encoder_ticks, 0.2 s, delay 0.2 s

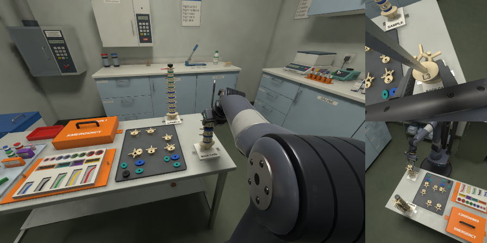R joints 18 9 85 15 49 -24, 544 -110 187, 64 0 -77, 0 -100 0, 45. Torso joints 232. Base. Head -12 32. Camera 28 134 540, 83 -18 -53, -21 -98 0
2253,2149,3015,2221,2606,1774,45,232,0,0,2048,1907,2412

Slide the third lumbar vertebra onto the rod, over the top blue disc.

2252,2154,3039,2227,2578,1765,60,232,0,0,2048,1907,2413
